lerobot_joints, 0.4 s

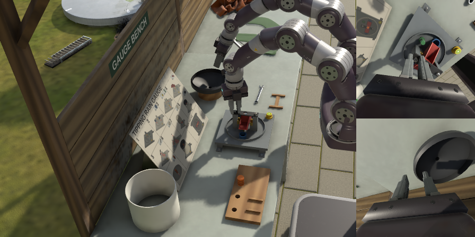R joints 7 36 22 68 -1 33 2, 617 -262 125, 33 -5 -94, 15 99 0, 39. L joints -17 25 25 84 0 46 132, 477 65 123, 0 0 -100, -90 -43 0, 17. Torso joints 718. Base. Camera 173 1443 1274, 29 -71 -64, -95 -29 -11
{"right_j1.pos": 7.3, "right_j2.pos": 36.2, "right_j3.pos": 22.5, "right_j4.pos": 68.4, "right_j5.pos": -0.6, "right_j6.pos": 33.2, "right_j7.pos": 1.7, "right_grip.pos": 41, "left_j1.pos": -16.5, "left_j2.pos": 25.3, "left_j3.pos": 24.8, "left_j4.pos": 83.8, "left_j5.pos": 0.0, "left_j6.pos": 45.8, "left_j7.pos": 131.7, "left_grip.pos": 18, "t1.pos": 717.9, "forward.pos": 0.0, "left.pos": 0.0, "turn_left.pos": 0.0}

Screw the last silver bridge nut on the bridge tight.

{"right_j1.pos": 7.3, "right_j2.pos": 36.2, "right_j3.pos": 22.5, "right_j4.pos": 68.4, "right_j5.pos": -0.5, "right_j6.pos": 33.2, "right_j7.pos": 1.7, "right_grip.pos": 41, "left_j1.pos": -16.6, "left_j2.pos": 25.5, "left_j3.pos": 24.6, "left_j4.pos": 83.6, "left_j5.pos": 0.0, "left_j6.pos": 46.2, "left_j7.pos": 149.8, "left_grip.pos": 18, "t1.pos": 717.9, "forward.pos": 0.1, "left.pos": 0.0, "turn_left.pos": 0.0}
